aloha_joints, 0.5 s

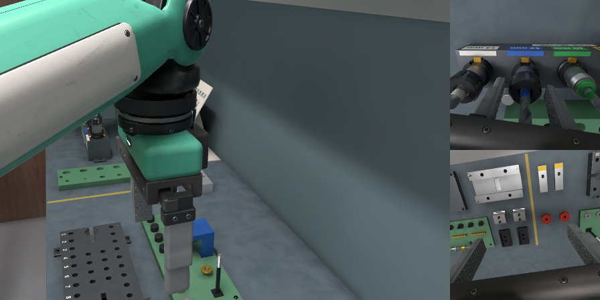R joints 127 76 -108 115 -75 103 -141, 461 -424 334, 0 0 -100, 0 100 0, 110. L joints 110 78 -120 78 -84 80 166, 537 668 147, 0 0 -100, 21 98 0, 53. Torso joints 692. Base. Camera 371 -747 568, 41 83 -38, 91 -42 6
[1.915, 1.358, -2.098, 1.358, -1.461, 1.396, 2.903, 0.48, 2.221, 1.332, -1.889, 2.002, -1.305, 1.790, -2.466, 1.00, 0.692, 0.000, 0.000, 0.000]

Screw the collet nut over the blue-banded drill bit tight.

[1.914, 1.356, -2.097, 1.355, -1.459, 1.399, 2.903, 0.01, 2.221, 1.332, -1.889, 2.002, -1.305, 1.790, -2.466, 1.00, 0.692, 0.000, 0.000, 0.000]
